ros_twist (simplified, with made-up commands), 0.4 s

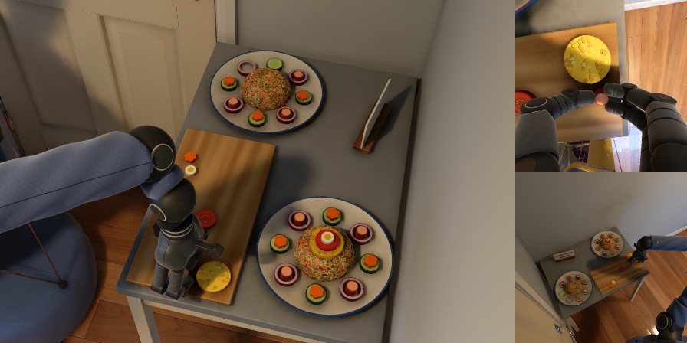R 306 -705 22, 0 -1 -100, -87 -49 1, 13, tips 0 -20 159, 15 13 160, -15 17 160. Base. Camera 54 -1270 1181, 36 48 -80, 81 -58 2

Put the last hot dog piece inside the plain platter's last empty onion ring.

twist: {linear: {x: 0.029, y: 0.028, z: 0.051}, angular: {x: 0.00, y: 0.00, z: -0.02}}
gripper: {position: 0.009}
thumb: {thumb_x: 0.000, thumb_y: 0.000, thumb_z: 0.000}
index: {index_x: 0.000, index_y: -0.003, index_z: 0.002}
middle: {middle_x: 0.000, middle_y: 0.000, middle_z: 0.000}
cmd_vel: {linear: {x: 0.000, y: 0.000}, angular: {z: 0.000}}
